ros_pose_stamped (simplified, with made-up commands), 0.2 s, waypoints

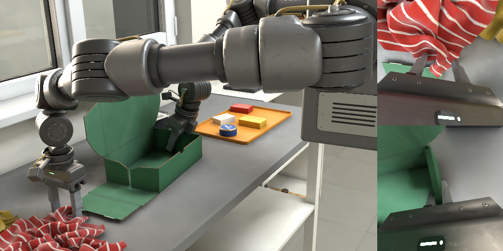R 604 -173 23, 42 0 -91, 0 -100 0, 9. L 650 252 17, 0 0 -100, 100 -9 0, 60. Base. Camera -43 932 547, 44 -83 -34, -89 -45 -4
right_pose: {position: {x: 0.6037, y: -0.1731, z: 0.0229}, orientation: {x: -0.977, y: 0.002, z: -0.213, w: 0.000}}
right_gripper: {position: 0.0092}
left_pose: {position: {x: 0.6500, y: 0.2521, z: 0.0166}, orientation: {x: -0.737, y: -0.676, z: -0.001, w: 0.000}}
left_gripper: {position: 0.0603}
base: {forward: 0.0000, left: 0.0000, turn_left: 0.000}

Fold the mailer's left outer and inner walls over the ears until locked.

right_pose: {position: {x: 0.6050, y: -0.1744, z: 0.0151}, orientation: {x: -0.973, y: 0.000, z: -0.232, w: -0.001}}
right_gripper: {position: 0.0000}
left_pose: {position: {x: 0.6511, y: 0.2516, z: 0.0156}, orientation: {x: -0.737, y: -0.676, z: 0.000, w: 0.001}}
left_gripper: {position: 0.0503}
